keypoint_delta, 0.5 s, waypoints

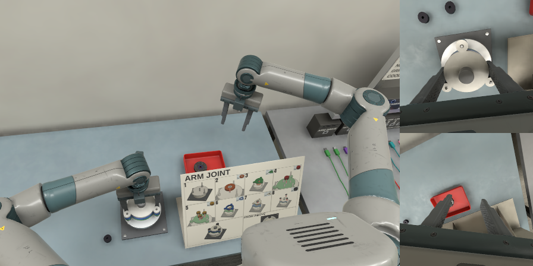R 202 851 675, 0 100 0, 94 0 -33, 68. L -112 994 404, 0 100 0, 98 0 19, 94. Base. Camera 1079, 7 80 59, 100 -9 0

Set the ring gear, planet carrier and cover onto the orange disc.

R500500500 L501509499489499499509499503 B500500500
